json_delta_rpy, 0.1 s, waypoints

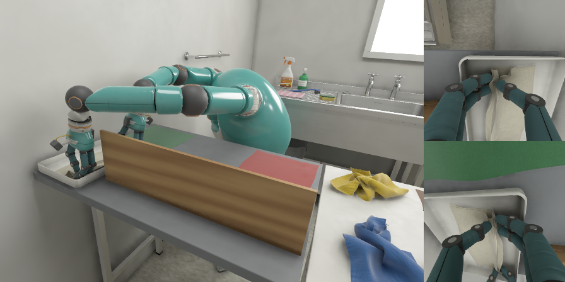R 544 248 28, 31 0 -95, -68 70 -22, 7, tips 0 -13 144, 12 10 145, -12 12 146. L 676 386 28, 17 -11 -98, 71 -67 20, 7, tips 0 12 144, 12 -12 146, -12 -12 146. Base. Camera 463 1128 425, -25 -89 -38, -97 25 5

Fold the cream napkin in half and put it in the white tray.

{"right": {"position": {"x": -2.7, "y": 2.2, "z": -0.4}, "grip": 0.20, "thumb": {"thumb_x": 0.0, "thumb_y": -7.0, "thumb_z": 2.0}, "index": {"index_x": 0.0, "index_y": 13.0, "index_z": 2.0}, "middle": {"middle_x": 0.0, "middle_y": 6.0, "middle_z": 1.0}}, "left": {"position": {"x": -2.9, "y": 2.1, "z": 1.0}, "grip": 0.17, "thumb": {"thumb_x": 0.0, "thumb_y": 7.0, "thumb_z": 1.0}, "index": {"index_x": 0.0, "index_y": -6.0, "index_z": 1.0}, "middle": {"middle_x": 0.0, "middle_y": -6.0, "middle_z": 1.0}}, "base": {"forward": 0.0, "left": 0.1, "turn_left": 0.0}}
